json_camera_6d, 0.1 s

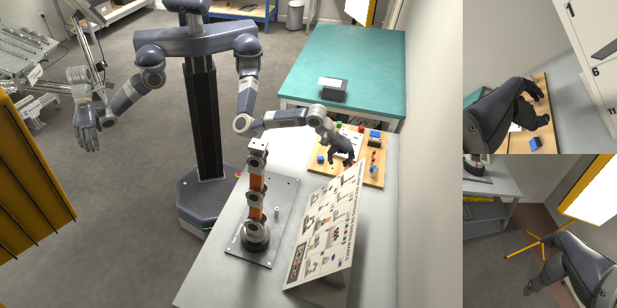R -509 -60 1157, 4 74 67, 18 66 -73, 96, tips 15 -12 123, 21 106 124, 4 106 125, -13 107 122, -28 104 102. L 428 33 1215, 4 75 66, -99 -7 14, 36, tips 15 -21 124, 23 -72 125, 7 -72 126, -10 -40 66, -21 -39 59. Base. Camera 972, -3 -74 -67
{"right": {"position": [-0.509, -0.060, 1.157], "rotation": [0.983, -0.148, 0.109, 0.180, 0.656, -0.733], "gripper": 0.096, "thumb": [0.015, -0.012, 0.123], "index": [0.021, 0.106, 0.124], "middle": [0.004, 0.106, 0.125], "ring": [-0.013, 0.107, 0.122], "little": [-0.028, 0.104, 0.102]}, "left": {"position": [0.428, 0.033, 1.215], "rotation": [-0.147, 0.661, -0.736, -0.988, -0.067, 0.138], "gripper": 0.036, "thumb": [0.015, -0.021, 0.124], "index": [0.023, -0.072, 0.125], "middle": [0.007, -0.072, 0.126], "ring": [-0.010, -0.040, 0.066], "little": [-0.021, -0.039, 0.059]}, "base": [0.000, 0.000, 0.000]}

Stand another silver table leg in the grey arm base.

{"right": {"position": [-0.509, -0.060, 1.157], "rotation": [0.983, -0.147, 0.110, 0.180, 0.656, -0.733], "gripper": 0.096, "thumb": [0.015, -0.012, 0.123], "index": [0.021, 0.106, 0.124], "middle": [0.004, 0.106, 0.125], "ring": [-0.013, 0.107, 0.122], "little": [-0.028, 0.104, 0.102]}, "left": {"position": [0.467, 0.020, 1.240], "rotation": [-0.060, 0.669, -0.741, -0.998, -0.014, 0.069], "gripper": 0.036, "thumb": [0.015, -0.022, 0.124], "index": [0.023, -0.072, 0.125], "middle": [0.007, -0.072, 0.126], "ring": [-0.010, -0.040, 0.066], "little": [-0.021, -0.039, 0.059]}, "base": [0.000, 0.000, 0.000]}
